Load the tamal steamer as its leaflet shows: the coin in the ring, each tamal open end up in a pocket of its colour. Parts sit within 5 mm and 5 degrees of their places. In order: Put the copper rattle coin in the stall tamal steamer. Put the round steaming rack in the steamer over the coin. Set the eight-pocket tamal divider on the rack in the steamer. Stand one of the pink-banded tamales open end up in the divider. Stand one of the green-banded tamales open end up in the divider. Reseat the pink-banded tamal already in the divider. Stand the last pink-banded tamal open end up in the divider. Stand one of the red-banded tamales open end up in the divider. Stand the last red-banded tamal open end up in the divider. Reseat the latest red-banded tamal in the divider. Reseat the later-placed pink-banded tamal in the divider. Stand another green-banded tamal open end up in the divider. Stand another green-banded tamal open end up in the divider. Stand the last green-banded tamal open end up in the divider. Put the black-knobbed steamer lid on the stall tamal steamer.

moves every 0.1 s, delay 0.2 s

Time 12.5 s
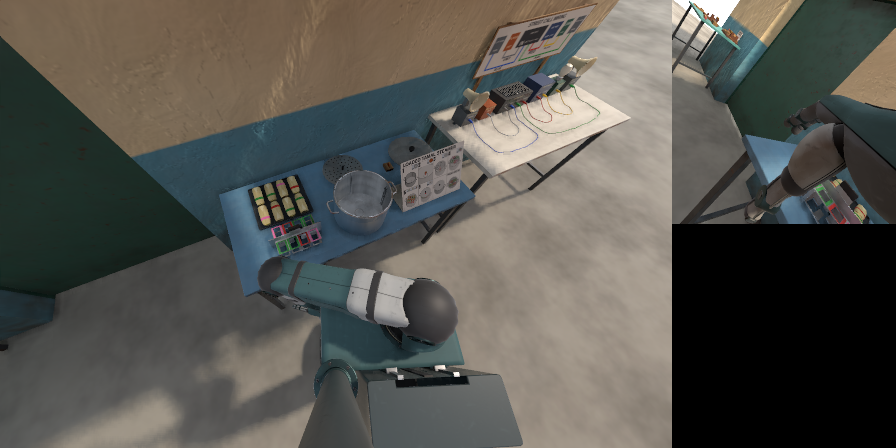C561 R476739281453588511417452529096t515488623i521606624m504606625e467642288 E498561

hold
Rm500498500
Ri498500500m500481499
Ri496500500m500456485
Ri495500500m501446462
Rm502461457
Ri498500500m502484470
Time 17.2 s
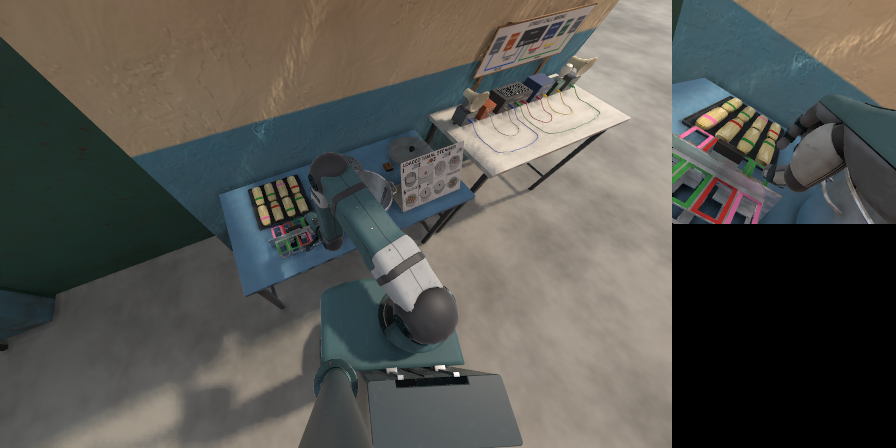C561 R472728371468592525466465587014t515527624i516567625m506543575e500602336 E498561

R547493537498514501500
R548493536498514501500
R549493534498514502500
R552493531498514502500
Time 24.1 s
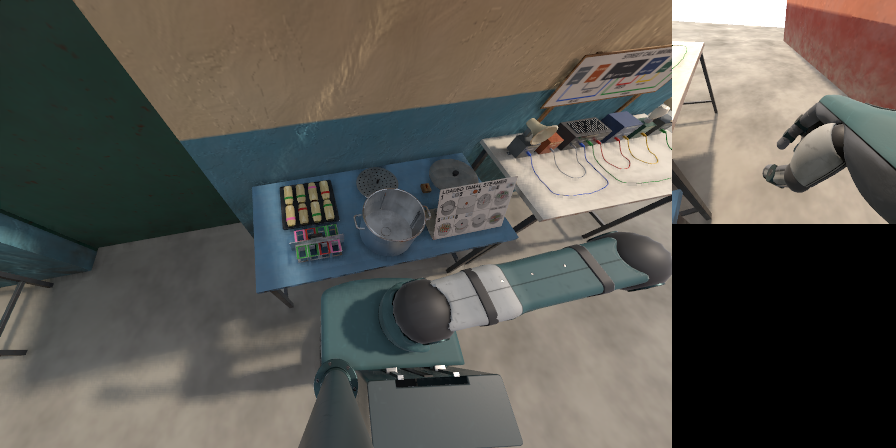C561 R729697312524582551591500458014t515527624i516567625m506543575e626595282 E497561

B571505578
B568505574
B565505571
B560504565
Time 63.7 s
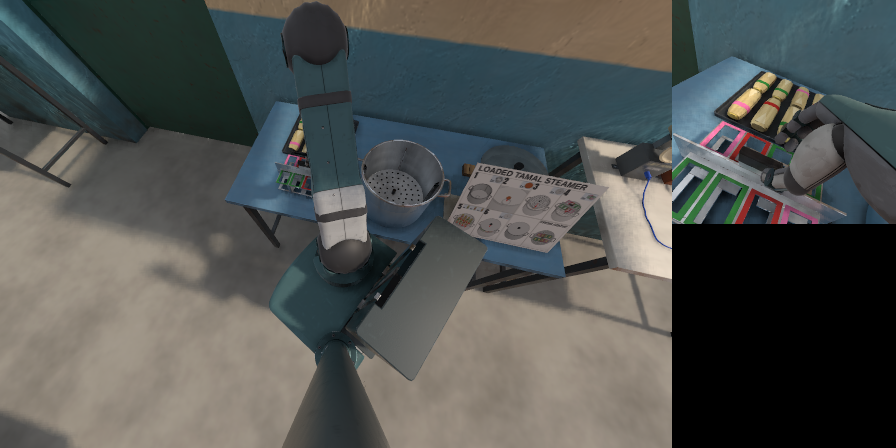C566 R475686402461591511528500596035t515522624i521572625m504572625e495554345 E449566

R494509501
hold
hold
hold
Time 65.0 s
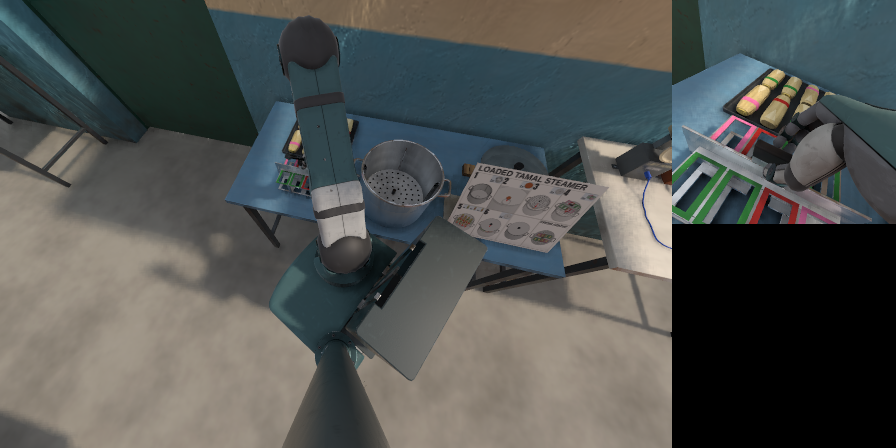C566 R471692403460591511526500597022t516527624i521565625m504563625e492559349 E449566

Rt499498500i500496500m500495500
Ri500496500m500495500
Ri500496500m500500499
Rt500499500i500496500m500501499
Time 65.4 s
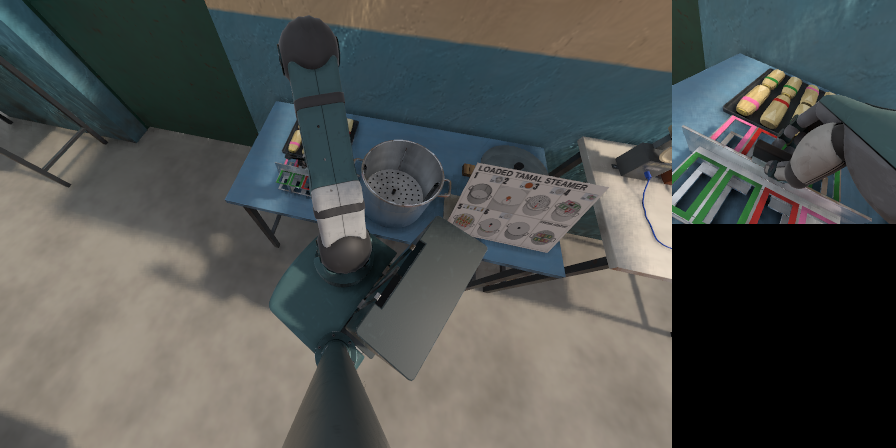C566 R471691403460591511526500597013t516531624i521560625m504557626e492559349 E449566

Ri500496500
Rt500503500i500499500m500499500
Rt501508498i499496498m500497499
Rt501514496i499492496m500495498
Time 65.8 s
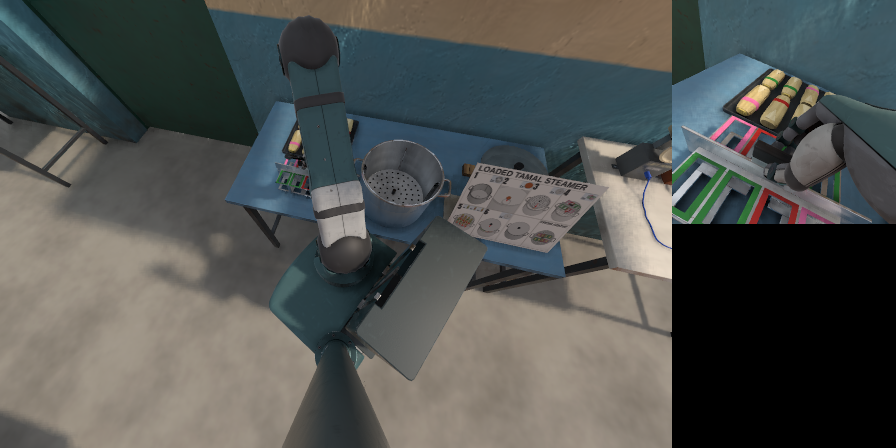C566 R471691403460591511526500597013t515528624i522556626m504557625e492559349 E449566

Rt502517494i499489495m500494497
Rt501515496
Rt501515496
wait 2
R500494500
R500487500
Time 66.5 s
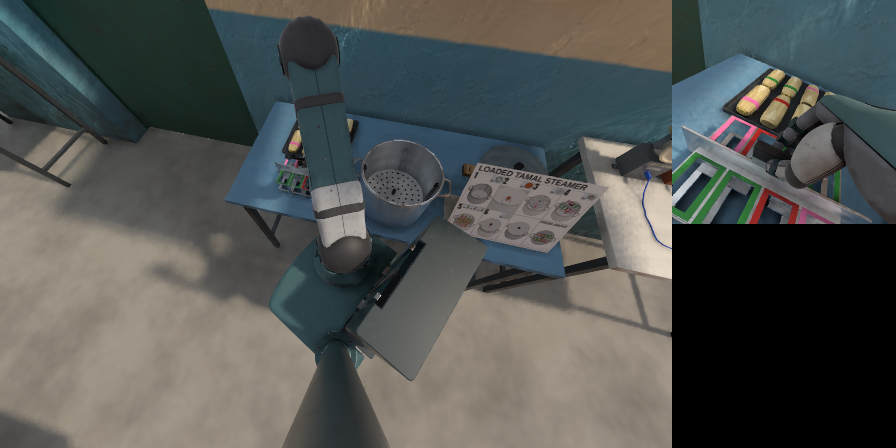C566 R471692403460591511526500597007t515533624i521555625m504555624e492559349 E449566

R501478502
R504469506500501500500
R509463516500503500500
R514461525500504499500
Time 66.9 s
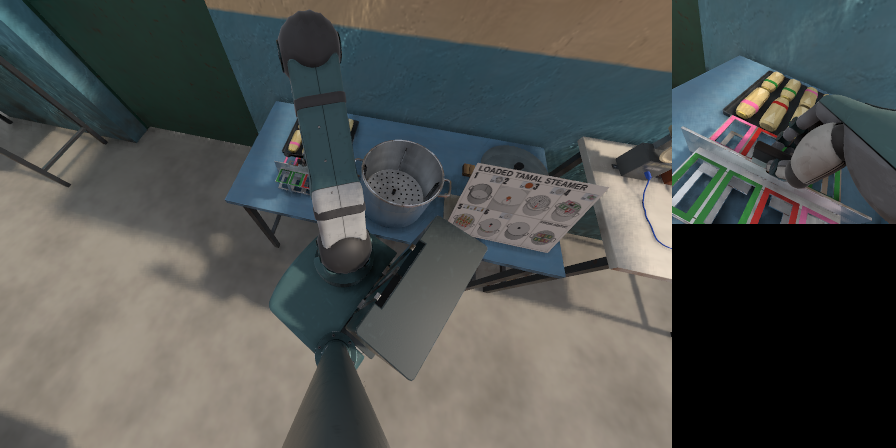C566 R472687403461591511526500597007t515533624i521555625m503555625e493555346 E449566

R516460531500504499500
R518460533500504499500
R519460534500504499500
R520460534500504499500
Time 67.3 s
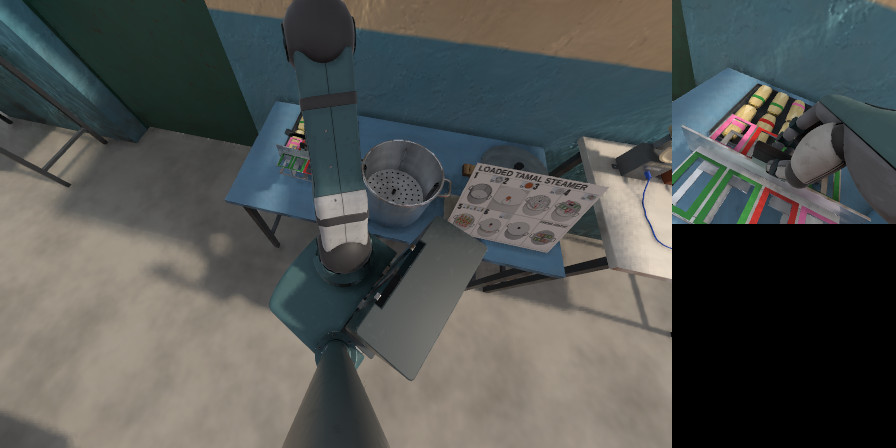C566 R476672412462591512531500595007t515533624i521555625m503556625e498547337 E449566

R519459534500503499500
R519459534500503499500
R519460533500503499500
R520460533500503499500
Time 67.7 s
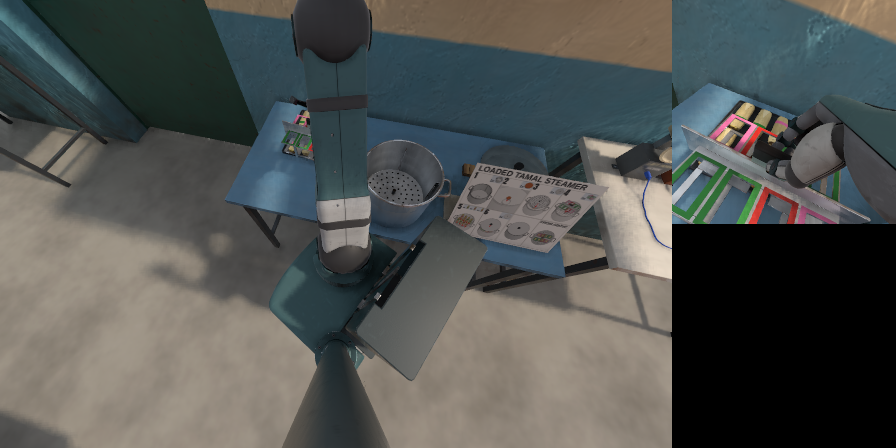C566 R484656426464592514536500593007t515533624i521555625m503556625e502543332 E449566

R520460533501503499500
R518462531501502499500
R515469526500502499500
R511477519
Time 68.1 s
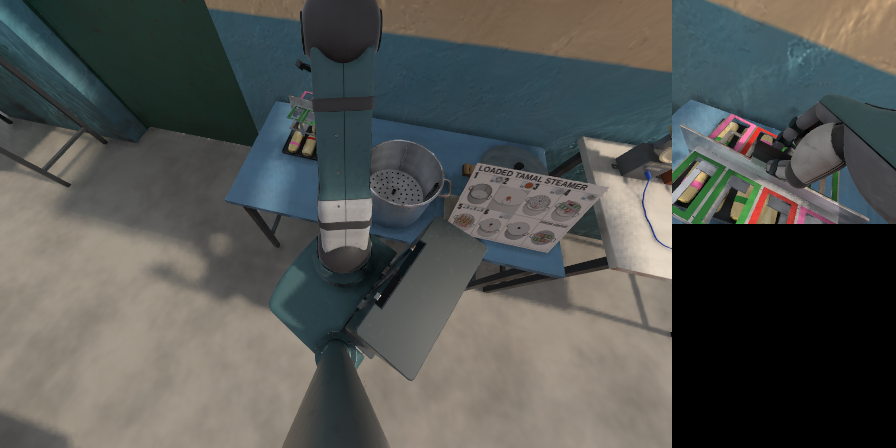C566 R492639440466593515540500592007t515533624i521555625m503556625e505543331 E449566

R506487510
R503493503
hold
hold
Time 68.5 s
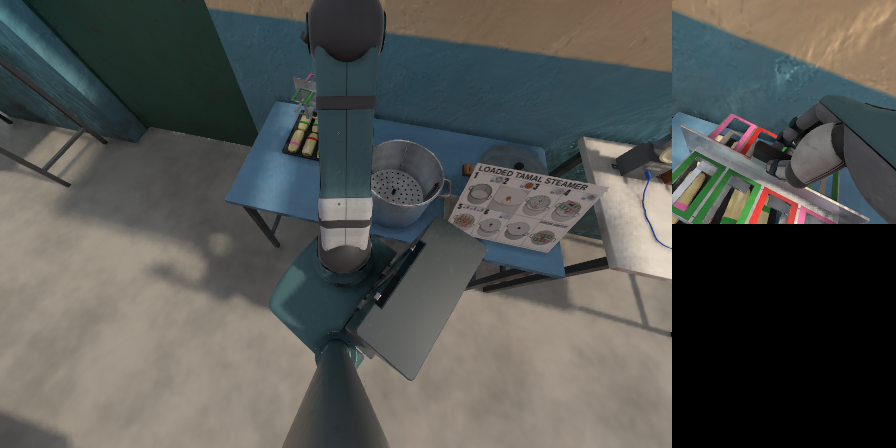C566 R496630449467593516542500591007t515533624i521555625m503556625e506544333 E449566

hold
B495500501
B487500502
B477500504
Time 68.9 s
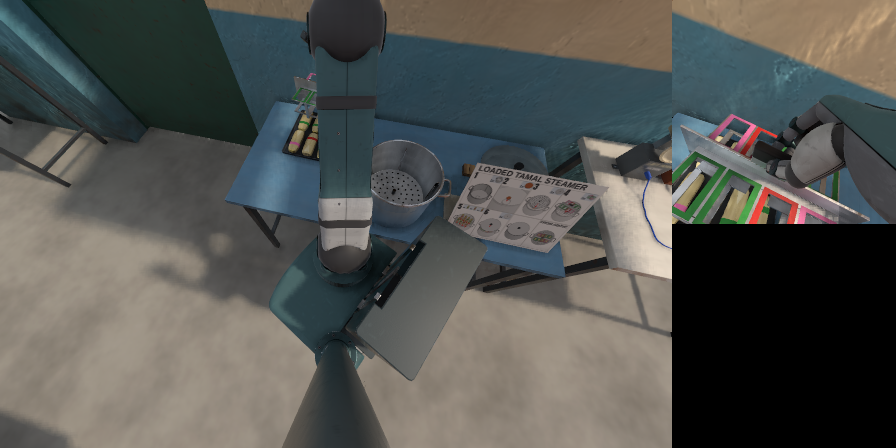C566 R497630449467593516542499591007t515533624i521555625m503556625e507544333 E449566

B468500506
B460500508
B452500510
B445499511
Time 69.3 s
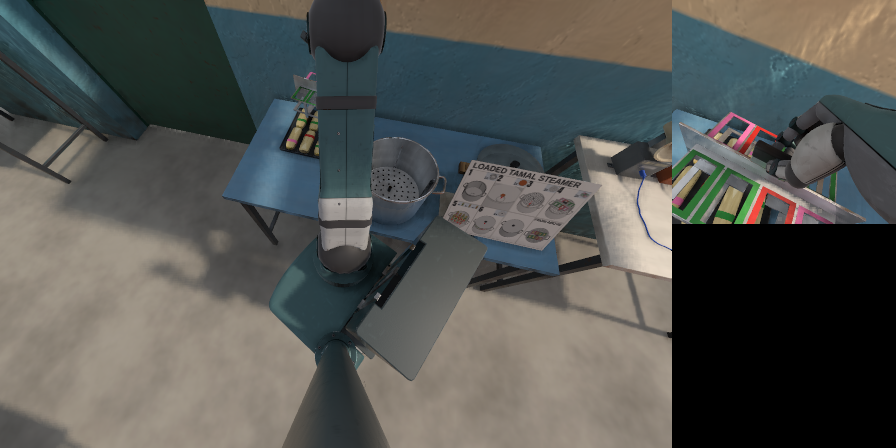C566 R497630449467593516542499591007t515533624i521555625m503556625e507544333 E449566

B439499512
B434499512
B431499512
B429499513
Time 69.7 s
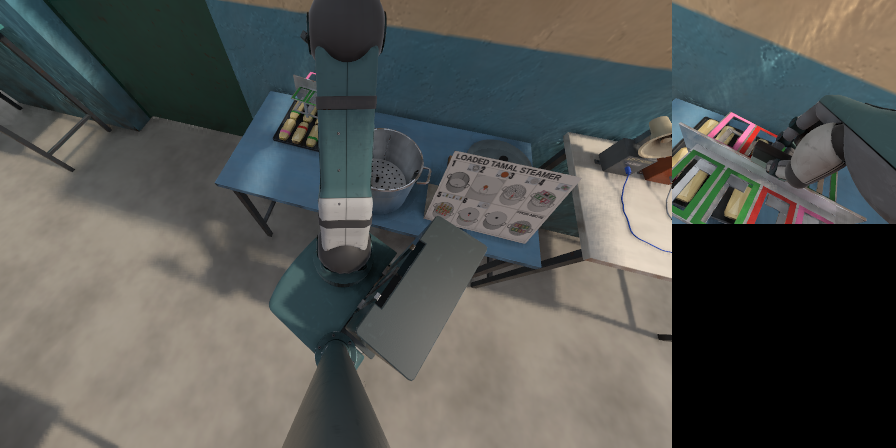C566 R497630449467593516542499591007t515533624i521555625m503556625e507544333 E449566

B427499513
B427499513
B430499513
B433499513
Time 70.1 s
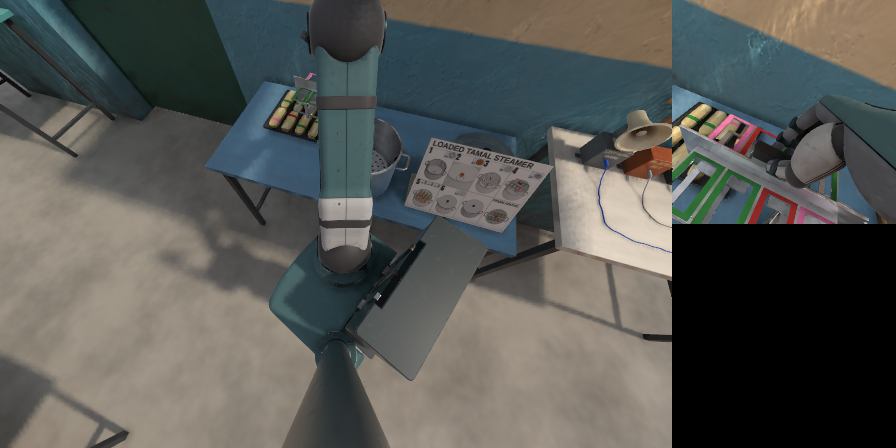C566 R497630449467593516542499591007t515533624i521555625m503556625e507544333 E449566

B438499512
B442499510
R500499500 B449500509
B456500508
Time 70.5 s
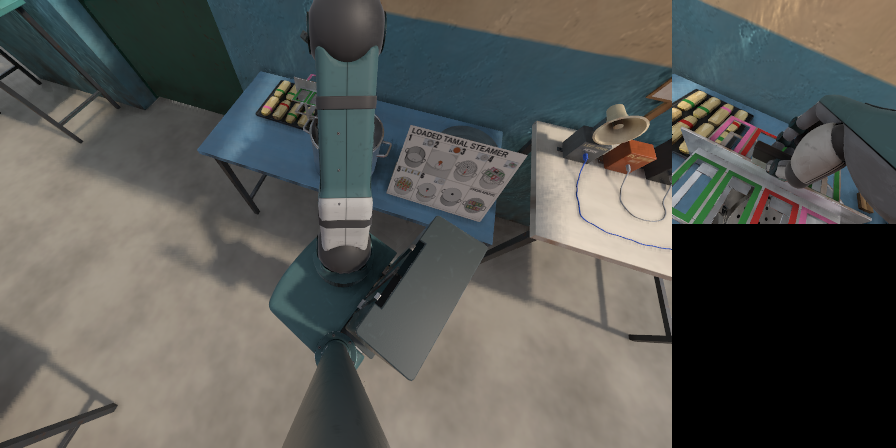C566 R497629449467593516542499591007t515533624i521555625m503555625e507544333 E449566

B465500507
R499499500500500500500 B473500506
R499499500t502516495i499491497 B483500503
B493500502
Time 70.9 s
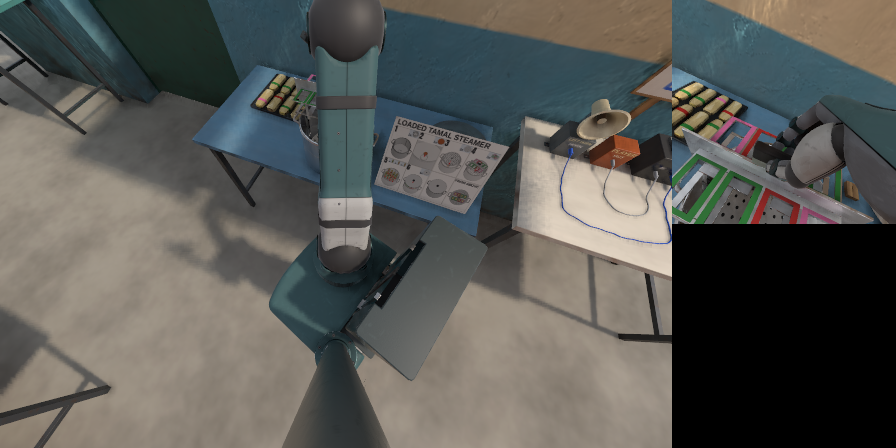C566 R496630449467593516542499591007t515533624i521555625m503555624e506544333 E449566

hold
hold
hold
hold
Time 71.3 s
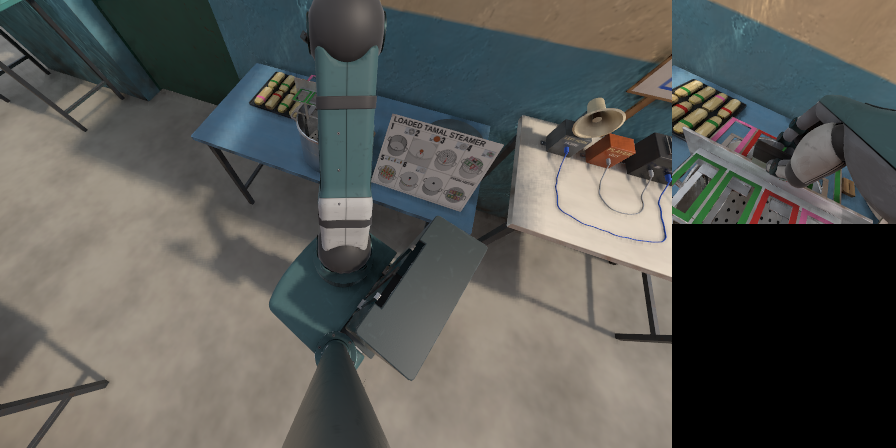C566 R496630449467593516542499591007t515534624i521555625m503556625e506544333 E449566

R504507500501501500500
R506515501
R508519501501502501500
R507519501502502501500
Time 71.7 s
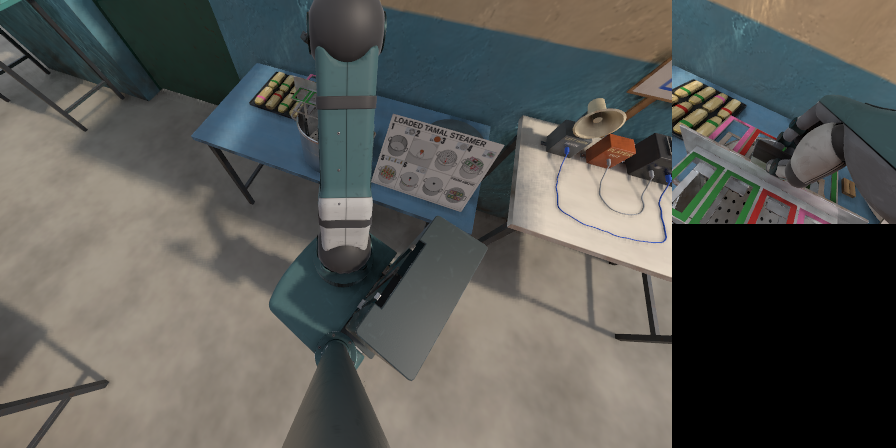C566 R497630449467593516542499591007t515534624i521555625m503556625e507544334 E449566

R504518500
R502518499
R501518499
R500518500
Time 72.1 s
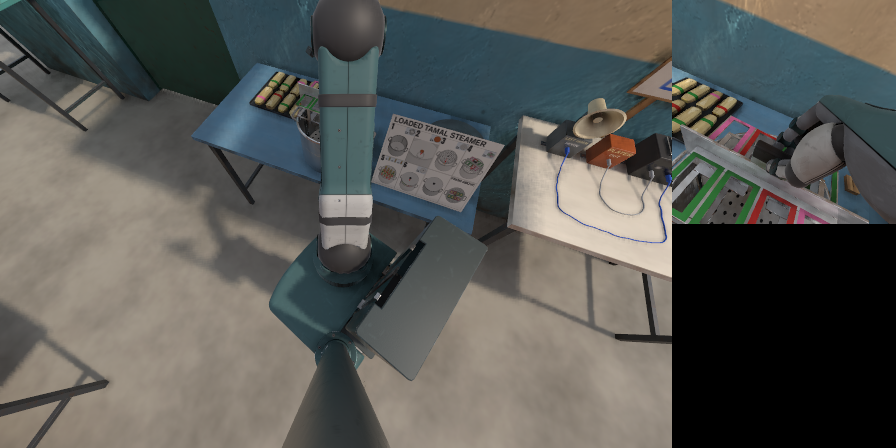C566 R499638450467592519544497590007t515534624i521556625m503556625e507546337 E449566

R500518500
R500518500
R501519499
R501520499
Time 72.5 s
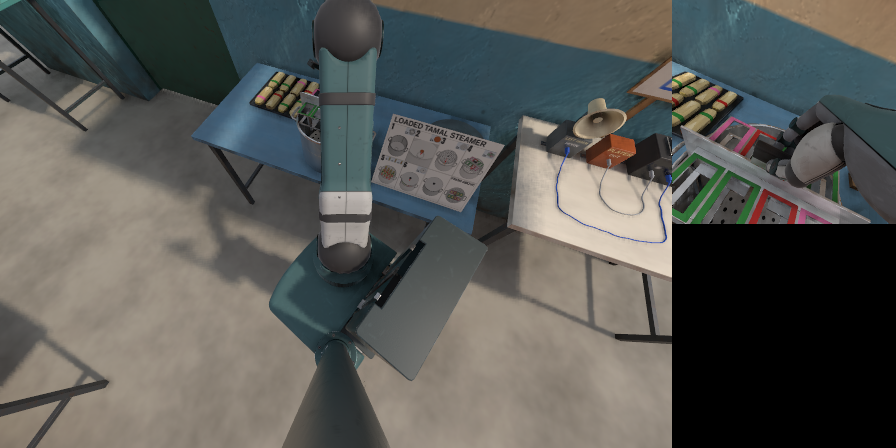C566 R500647450467592519544497590007t515534624i521556625m503556625e507549341 E449566

R500525499
R500528499
R501531499
R501531499
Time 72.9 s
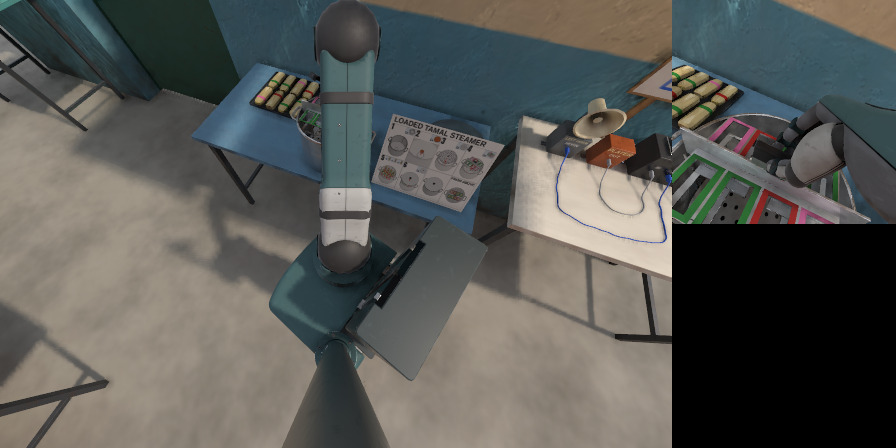C566 R500657450467592519544497590007t515534624i521555625m503556625e507553345 E449566

R501530499
R501528499
R501522499
R501515499
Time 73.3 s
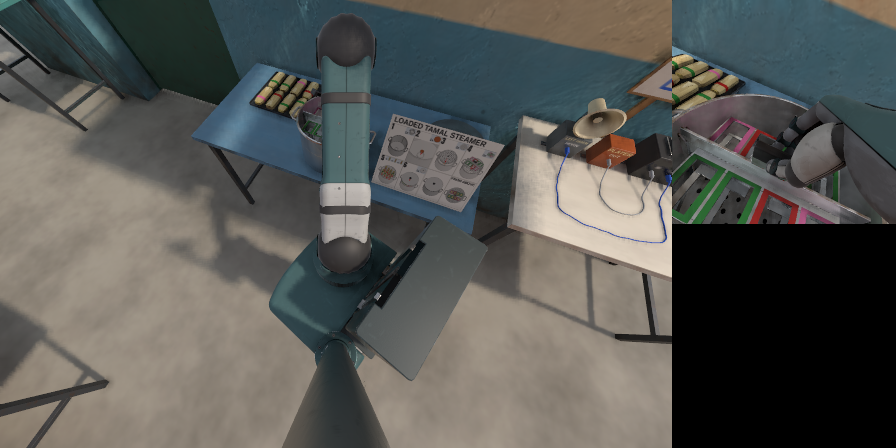C566 R500670449467592519544497590007t515534624i521555625m503556625e507560351 E449566

R501510499
R501508499
R501505499
hold
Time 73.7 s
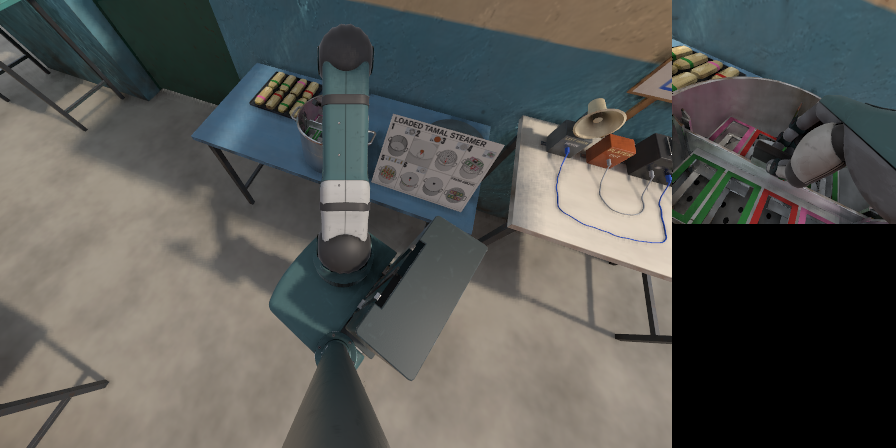C566 R500678449467592519544497590007t515534624i521555625m503556625e508565355 E449566

hold
R500500500t501511496i500492497m501495498
Rt500504499i500497499m500498499
Rt500499500i500501500m500501500
Rt500497500i500503500m500503500
Rt500495500i500505500m500505500
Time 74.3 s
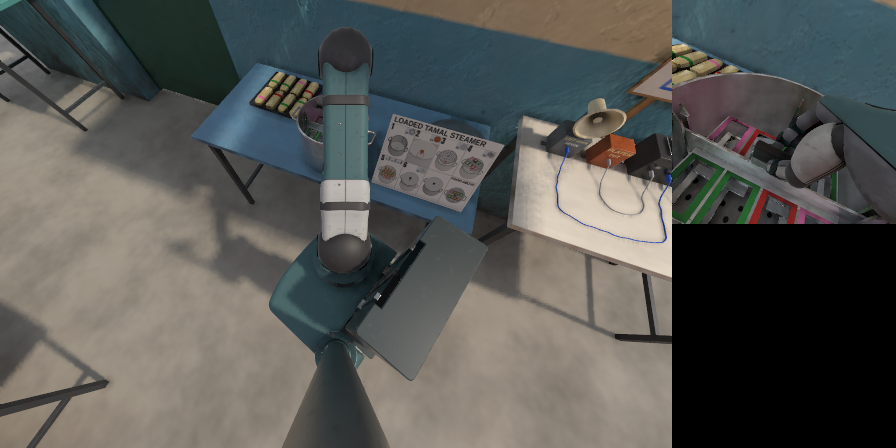C566 R500680449467592520544497590007t515533624i521555625m504556625e508566356 E449566

Rt501487500i500516500m500514500
Rt501491500i500514500
Rt500495500i500509500
hold
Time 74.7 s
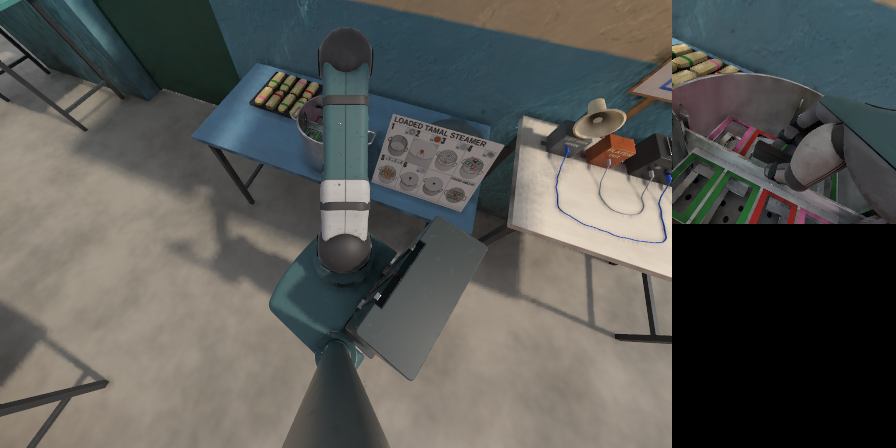C566 R500680449467592520544497590022t515526624i521563626m503563625e508566356 E449566

hold
hold
hold
R500487500
R499473501
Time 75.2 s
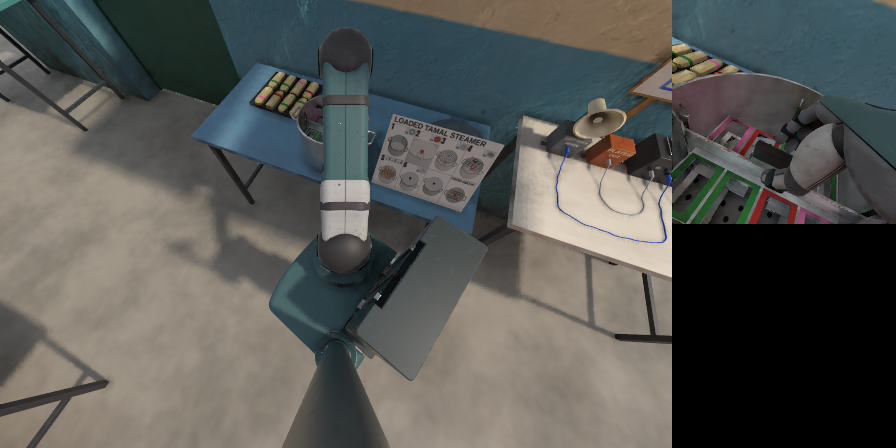C566 R500680449467592519544497590035t515521624i521572625m503571625e508566356 E449566

R499461500499500500500
R499457500m501500500
R500461500
R500469500
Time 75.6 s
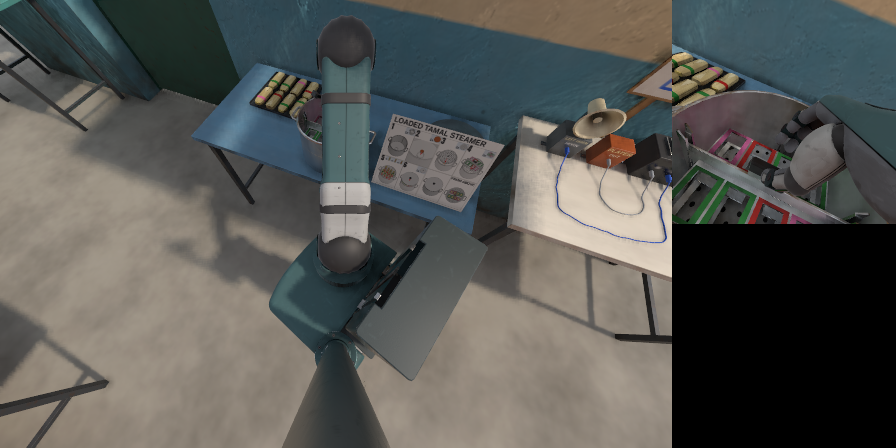C566 R500668450467592519544498590035t515521624i521572626m504571625e508560352 E449566

R500483500
R499494500
hold
hold
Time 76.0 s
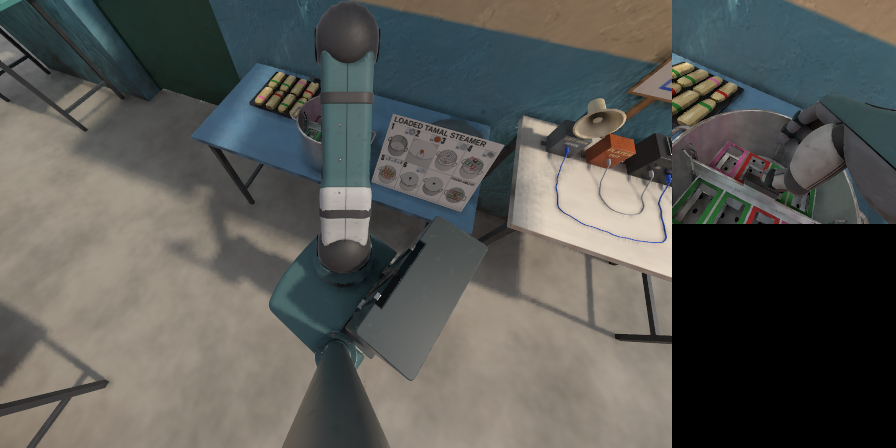C566 R500658450467592519544498590035t515521624i521572626m504572625e508554346 E449566

R500500500
Rt500497501i499505501m500496498
Rt500487502i498516502m500483487
Rt501478501i496526500m501474469
Rt500472498i495525497m502478461
Rt500479497i496517496m501491470
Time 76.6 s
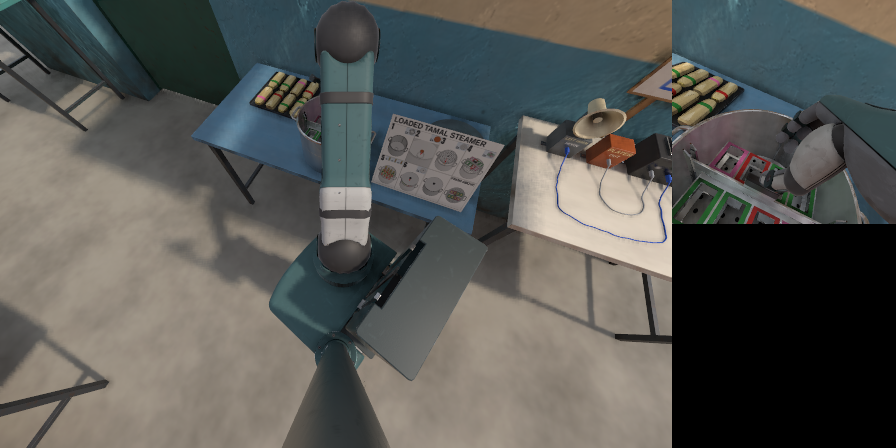C566 R500658450467592519544498590040t515517625i520579627m504564620e507554345 E449566

Rm501498482
Ri500503499m500500491
hold
hold
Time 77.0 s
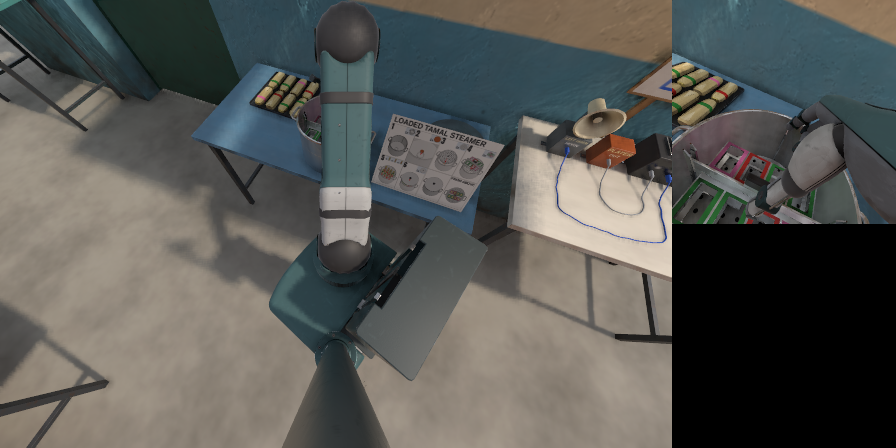C566 R500658450467592519544498590069t515490624i515604624m506543581e507554345 E449566

hold
R484502500500496499500t500510502i499490502
R467505501499492497500t500516502i499482502
R454507500498488496500t500515501i500484501
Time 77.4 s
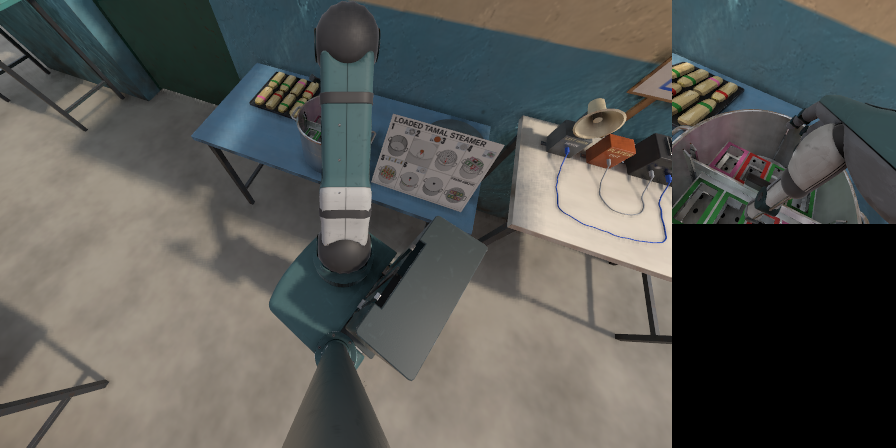C566 R500658450467592519544498590071t515488623i516606624m506543575e507554345 E449566

R447508498498486495500t500510500i500489500
R443509496499484495500t500508500i500496500
R442508494499484495500t500504500i500496500
R442509492499484495500t500503500i500497500
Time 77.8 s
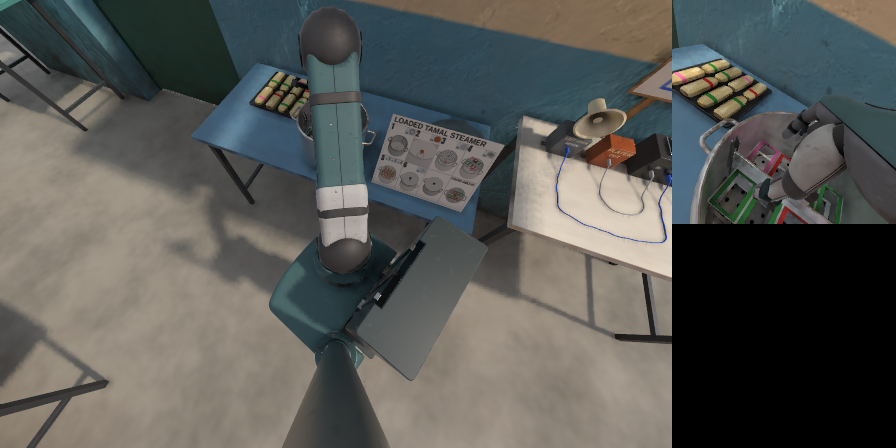C566 R483660449469594511529498596045t515505625i515587625m506543575e501556347 E449566

R442508490499484495500
R442509487500484495500t500502500
R442509485500484495500t500501500i500497500m500500499
R444509483500484495500t501508499i501489499m500500497
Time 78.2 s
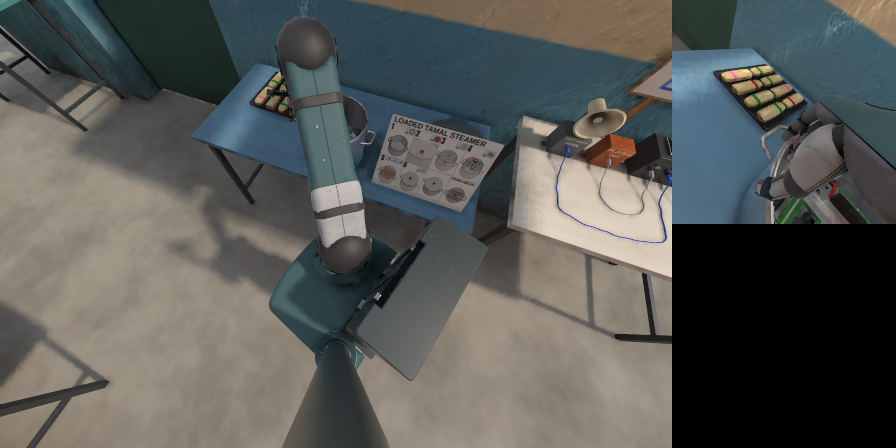C566 R457665445476597503503498600038t515510625i515583626m506543575e491559349 E449566

R444508481501484495500t500502500i500496500m500500499
R445508480501483495500t500499500i500504500m500500501
R445509478501483495500
R446509475502484495500
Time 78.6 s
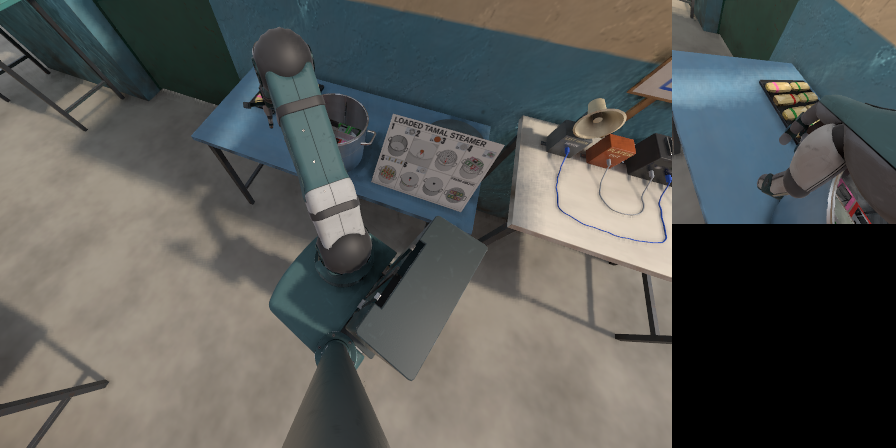C566 R437668439483598499483498598030t515514624i515575625m506543573e482562348 E449566

R447509473502484496500
R449508471502484496500
R449508470502483495500
R451509468503483495500
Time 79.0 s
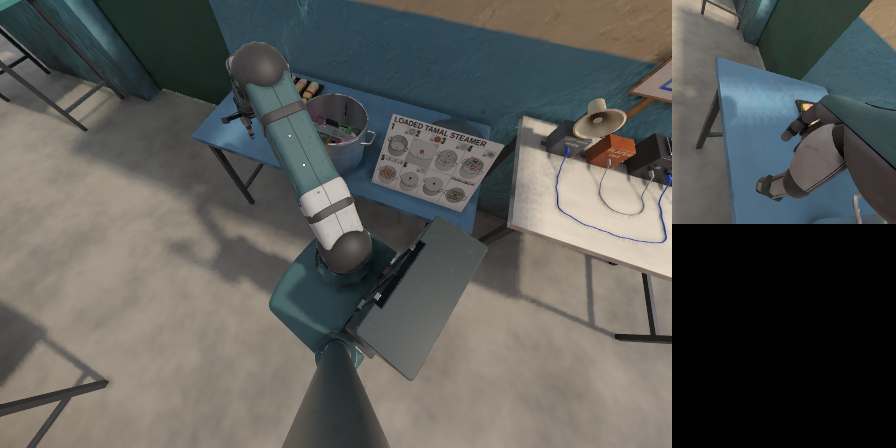C566 R413672428492600498457498590036t515512625i515582625m506543574e471566346 E449566

R452509466503483496500
R453509464503484497500
R454509463503484497500
R456508462504484497500
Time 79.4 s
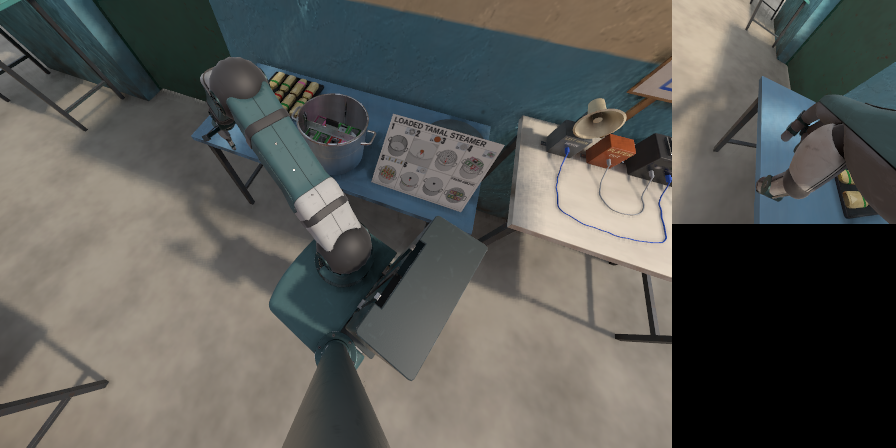C566 R393676415499600501436499577036t515511625i515582625m506543574e462569342 E449566

R457509459504483497500
R458509458504483497500
R460509457504484497500
R462509455504484497500
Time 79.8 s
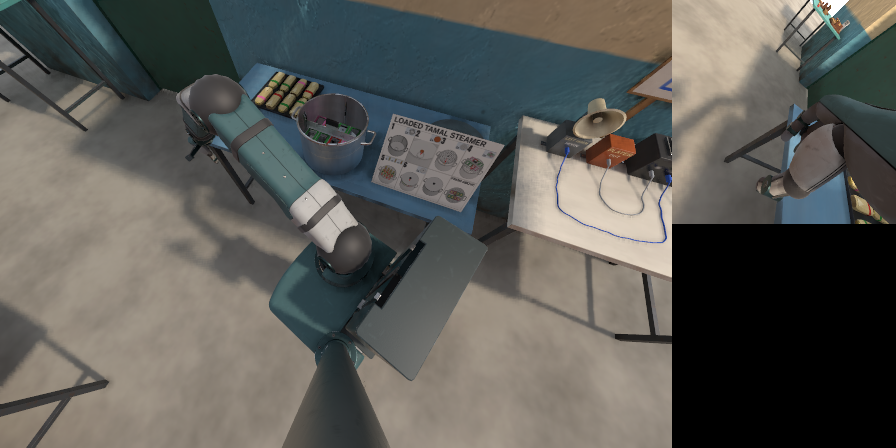C566 R376680400503600507419499559036t515511625i515582625m506543574e453573337 E449566

R463508454505484498500
R465508453505484498500
R466509451505484498500
R468509451505484499500
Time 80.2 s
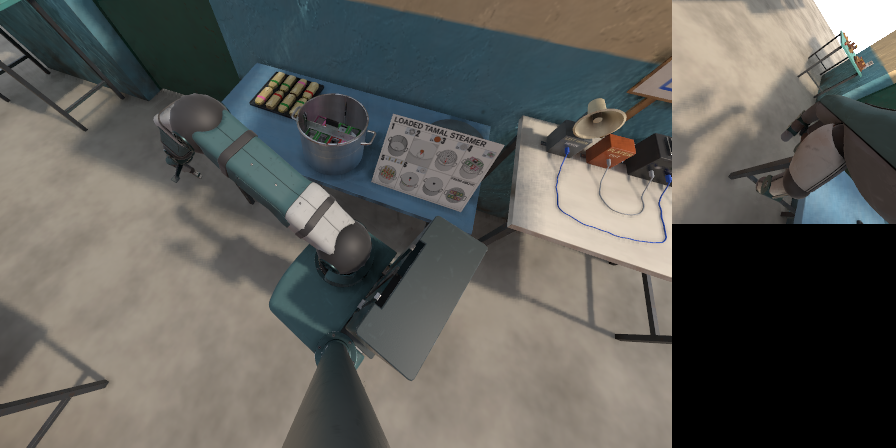C566 R360683382505599514408499538036t515511625i515582625m506543574e445576329 E449566

R470509450505485499500
R472509448505485499500
R474508448505485500500
R476509447505485500500
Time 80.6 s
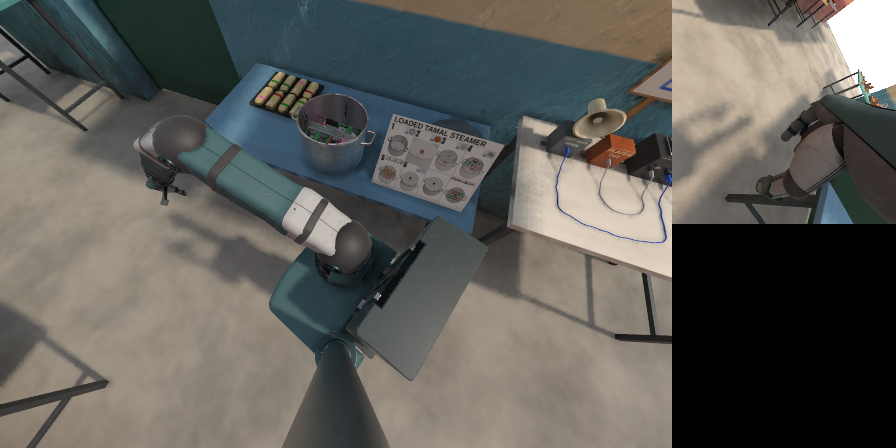C566 R347687362503597522401499516036t515511625i515582625m506543574e438580321 E449566

R477509446505485500500
R479509445505485500500
R481509445505485500500
R483509445505485501500
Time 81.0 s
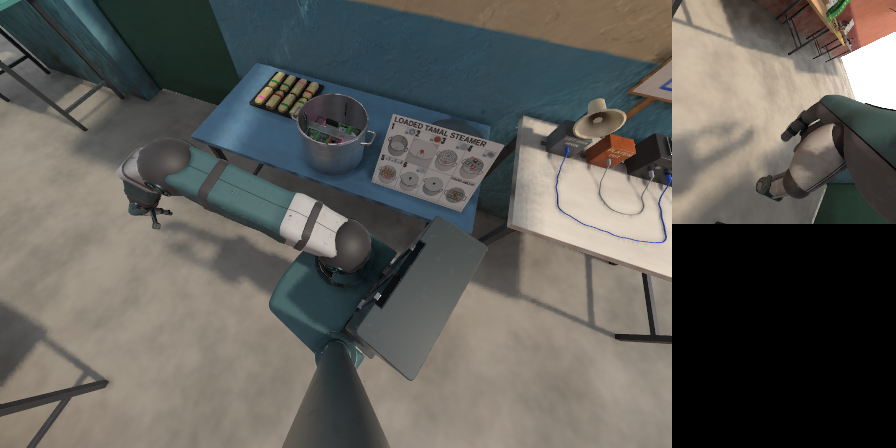C566 R337691341497596529400499494036t515511625i515582625m506543574e433583311 E449566

R484508444505485501500
R487509443505486502500
R489509443504486502500
R491509443504486502500
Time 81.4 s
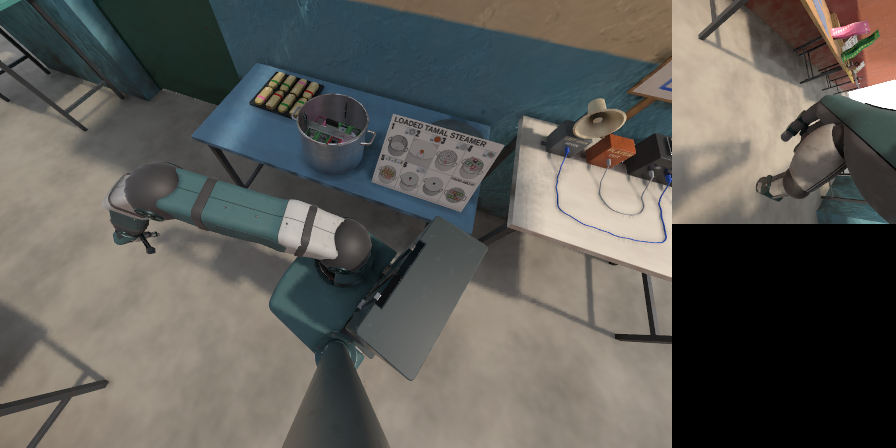C566 R330694318490593535404500472036t515511625i515582625m506543574e429586301 E449566

R493509442504486502500
R495509442504486502500
R496508445504487502500
R498507455503489502500
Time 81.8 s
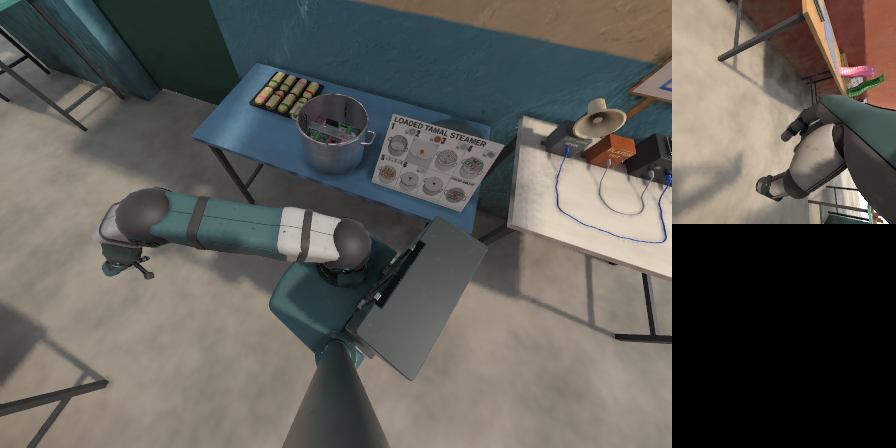C566 R326698295480590538412500453036t515511625i515582625m506543574e426590291 E449566

R499505466502492502500
R500502480
hold
hold
